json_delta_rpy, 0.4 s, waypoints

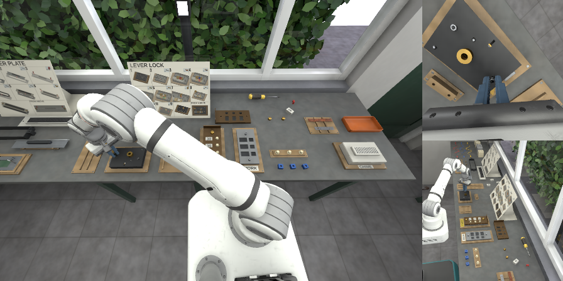R 390 578 61, 0 1 -100, -74 67 1, 10. Base. Camera -7 145 742, 54 -4 -84, -7 -100 0

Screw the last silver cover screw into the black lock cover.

{"arm": {"position": {"x": 0.1, "y": -0.7, "z": -7.8}, "grip": 0.00}, "base": {"forward": 0.1, "left": 0.0, "turn_left": 0.0}}
